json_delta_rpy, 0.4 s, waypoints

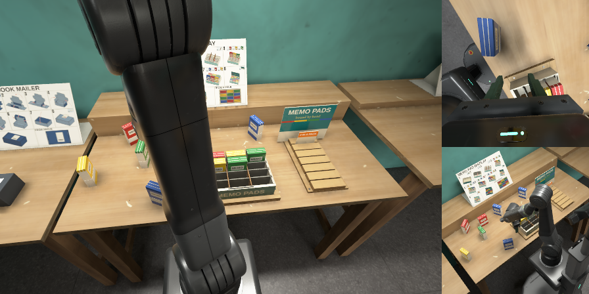R 376 66 147, 2 -1 -100, 95 -30 2, 54. Base. Head -6 44. Camera -88 -9 698, 71 -8 -70, -11 -99 0

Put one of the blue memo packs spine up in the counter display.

{"arm": {"position": {"x": -24.8, "y": 94.9, "z": -12.8}, "rotation": {"roll": 0.4, "pitch": 1.2, "yaw": -8.8}}, "base": {"forward": -0.1, "left": -0.1, "turn_left": 0.0}, "head": {"pan": 0.1, "tilt": 0.0}}
